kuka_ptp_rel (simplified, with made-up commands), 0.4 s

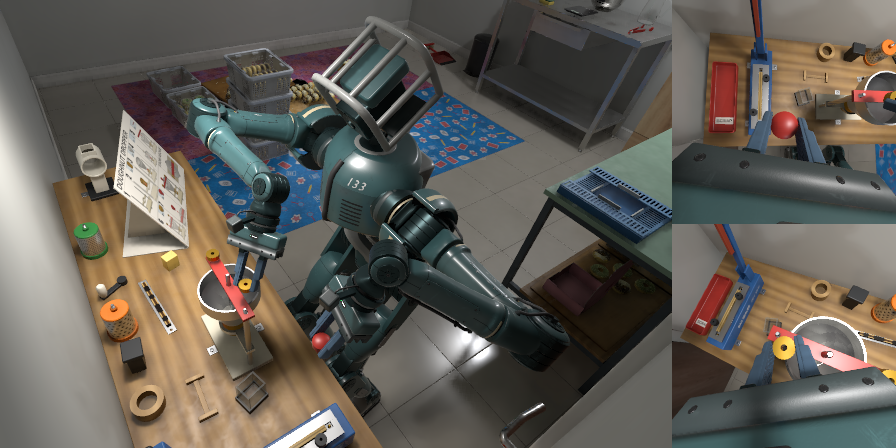R joints 109 11 -90 108 -104 72 68, 422 101 1068, 47 33 -82, 58 -82 0, 29. L joints 140 87 -109 131 -83 87 35, 375 322 1106, 48 -10 -87, -19 -98 1, 32. Torso joints 372. Base. Camera 630 653 1790, -45 -58 -68, -83 55 8

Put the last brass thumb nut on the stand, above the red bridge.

R: PTP_REL {A1 -1.07, A2 -1.94, A3 -0.97, A4 -0.41, A5 -1.91, A6 -0.71, A7 1.40}
R: GRIP(0.0)
L: GRIP(0.0)
